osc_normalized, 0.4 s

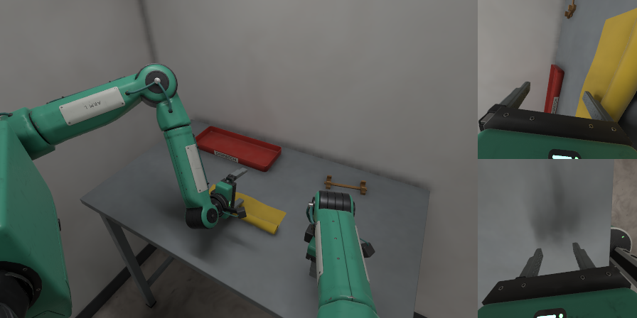R 655 -253 952, 0 1 -100, -91 -41 -1, 62. L 637 87 966, 88 40 -25, -23 -11 -97, 109. Base. Camera 279 -504 1627, 40 68 -62, 84 -54 -4

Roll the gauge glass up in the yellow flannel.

[0.000, 0.000, 0.000, 0.000, 0.000, 0.000, -0.13, 0.266, 0.123, -0.015, 0.000, 0.000, 0.000, -1.00, 0.000, 0.000, 0.000]
